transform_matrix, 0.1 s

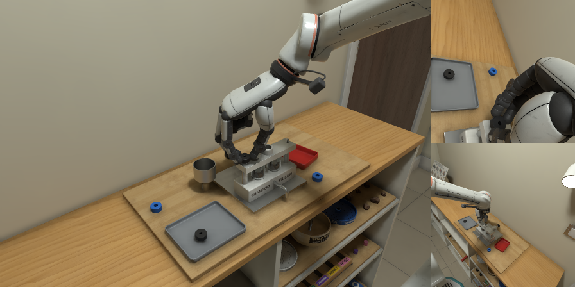R 556 80 151, 1 0 -100, 60 80 1, 16, tips 21 46 176, 34 84 178, 8 84 178, -14 61 79, -31 59 72. Base. Camera 63 507 577, 70 -49 -52, -59 -81 -4
matrix: -0.804 0.595 0.013 0.556 0.595 0.804 -0.001 0.080 -0.011 0.007 -1.000 0.151; gripper: 0.016; thumb: 0.021 0.046 0.176; index: 0.034 0.084 0.178; middle: 0.008 0.084 0.178; ring: -0.014 0.061 0.079; little: -0.031 0.059 0.072
base: 0.000 0.000 0.000

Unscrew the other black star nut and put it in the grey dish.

matrix: -0.965 0.262 0.003 0.556 0.262 0.965 0.003 0.081 -0.002 0.004 -1.000 0.150; gripper: 0.001; thumb: 0.022 0.064 0.171; index: 0.033 0.076 0.175; middle: 0.008 0.076 0.174; little: -0.030 0.059 0.072
